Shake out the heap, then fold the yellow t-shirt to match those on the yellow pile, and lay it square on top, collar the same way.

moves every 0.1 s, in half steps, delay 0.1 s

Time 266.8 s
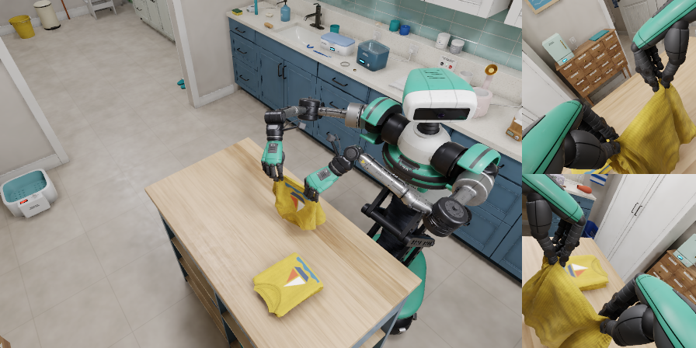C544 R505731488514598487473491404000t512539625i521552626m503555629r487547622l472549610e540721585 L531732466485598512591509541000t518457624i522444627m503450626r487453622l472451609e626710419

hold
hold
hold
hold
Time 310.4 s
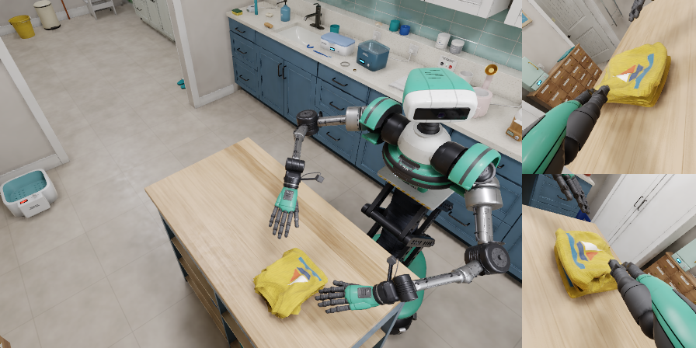C544 R513768463495599486470485406029t556604574i527643596m504653602r482645597l460623585e539733576 L557777384485599503598515484030t555396574i527356597m504346602r482356598l460377585e664746405

R494508452491504504500e496508468 L467496527500486510500
R491510449489504504500e497512466 L463498530500486512500
R491516449489504504500e499516465 L463498530500484512500
R492516451489506504500 L463498528500484512500
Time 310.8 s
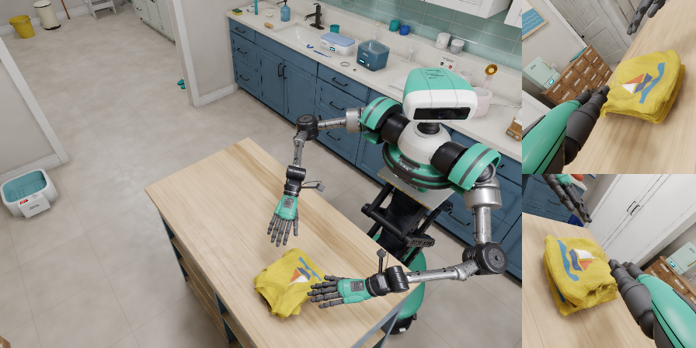C544 R511770453492598479468478408029t555604574i527643596m504653602r482645597l460623585e538735570 L549777389477597501597523494030t555396574i527356597m504346602r482356598l460377585e664748406

R492518453487506505500 L462498526500484512500
R493520455487504507500 L462502526500486512500
R491522457489504506500 L462504526500488512500
R491522457489504504500 L464508524500488512500
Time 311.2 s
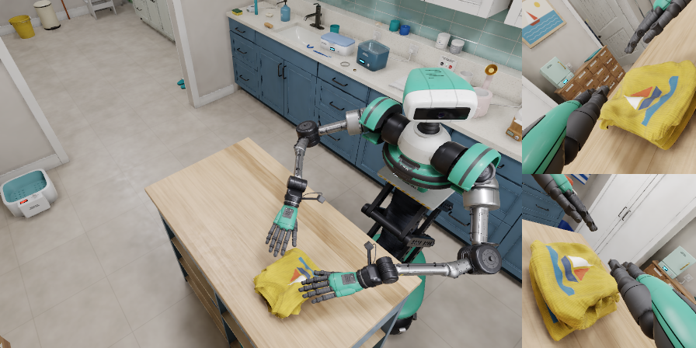C544 R509774443488595472466469411029t555604574i527643596m504653602r482645597l460623585e538739563 L541777395469595499595531504030t555396574i527356597m504346602r482356598l460377585e661751408

R492528459489506504500 L464518522498488513500
R492532463487506507500 L463528520498488513500
R493536467489504506500 L465536517498490511500
R492534473491502504500 L471536516498492511500
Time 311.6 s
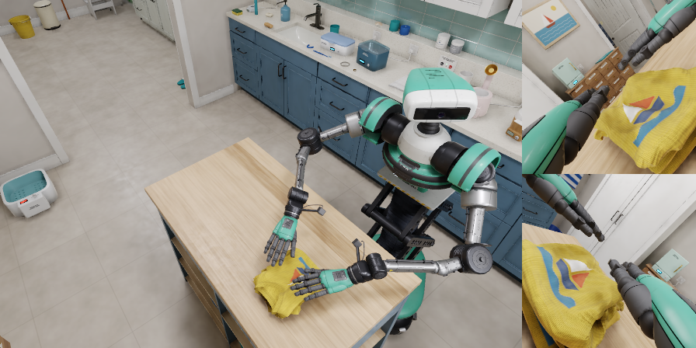C544 R508780434484592465463461415029t556604574i527643596m504653602r482645597l460623585e540744556 L533781399461592495591539512030t555396574i527356597m504346602r482356598l460377585e658755411

R494528481493502504500 L478530513500494508500
R497518486495502503500 L485520507499494506500
R499510494 L493508504
hold
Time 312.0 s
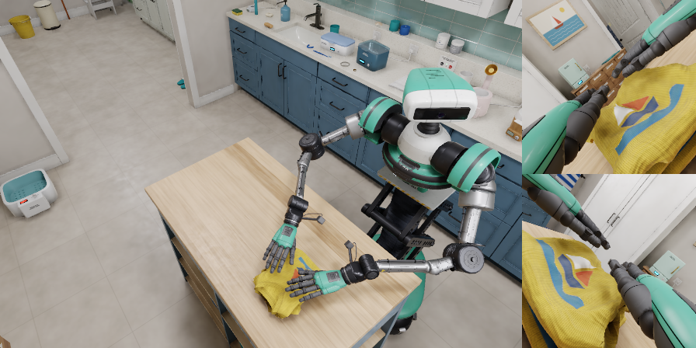C544 R506786430482590461463457418029t556604574i527643596m504653602r482645597l460623585e542749553 L529786401457590493589544515030t555396574i527356597m504346602r482356598l460377585e655760415

hold
hold
R500502500 L500504500
R500506500 L500508500
R500512500 L500512500
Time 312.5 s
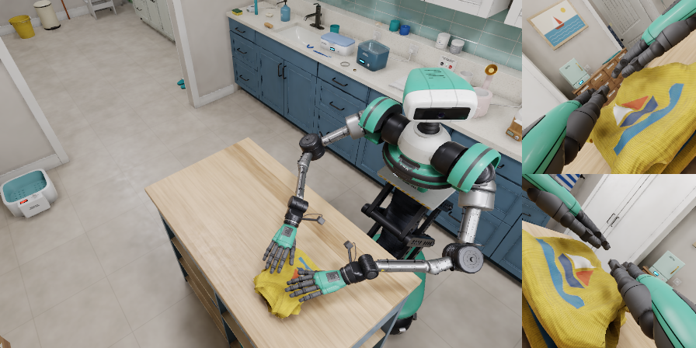C544 R506786430482590461463457418029t555604574i527643596m504653602r482645597l460623585e542749552 L528787401457590493589544515030t555396574i527356597m504346602r482356598l460377585e655760415

R500518500 L500516500
R500520502 L500520502
R500520502 L500520502
R500518502 L500520502
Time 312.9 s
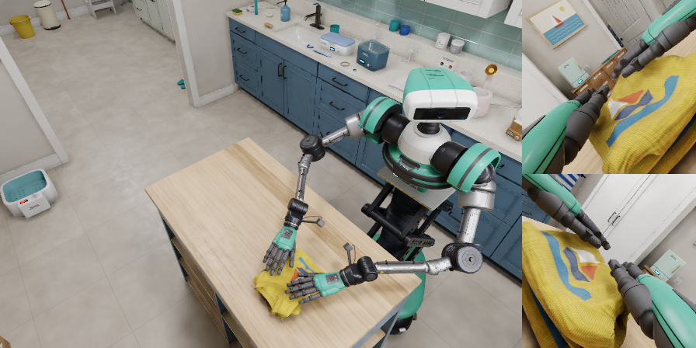C544 R506790430482590461463457418029t556604574i527643596m504653602r482645597l460623585e543750552 L529791401457590493589544515030t555396574i527356597m504346602r482356598l460377585e655761416

R500518500 L498520500
R498520502 L498520500
R498520502 L498518502
R499520504 L499520504
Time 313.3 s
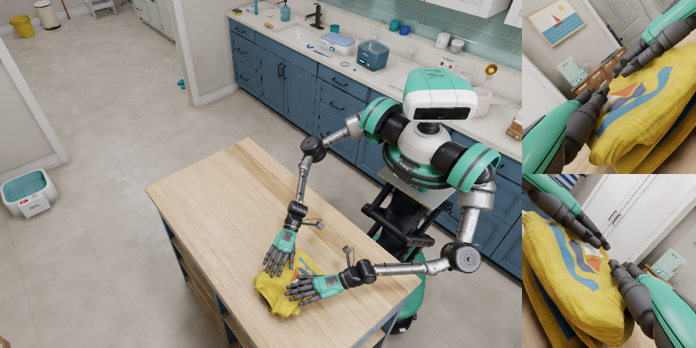C544 R506794431482590461463457418029t555604574i527643596m504653602r482645597l460623585e544752552 L528795401457590493589544515030t555396574i527356597m504346602r482356598l460377585e654762417

R499518504 L499520504
R497514505 L498516502
R498510502 L498510502
hold
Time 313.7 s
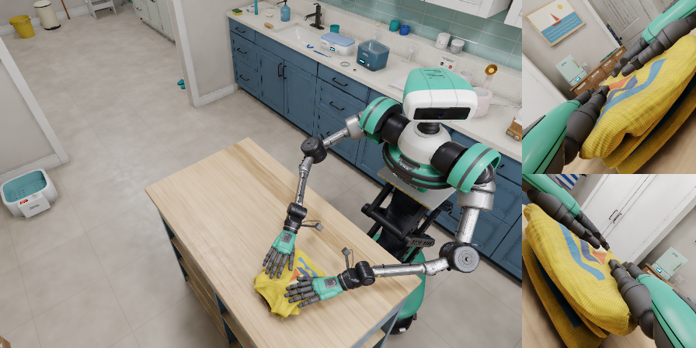C544 R506797431482590461463456418029t555604574i527643596m504654602r482645597l460623585e545753552 L528798402457590493589544515030t555396574i527356597m504346602r482355598l460377585e654764418

R500502500500500500500i500500501
hold
Lr501500500
hold
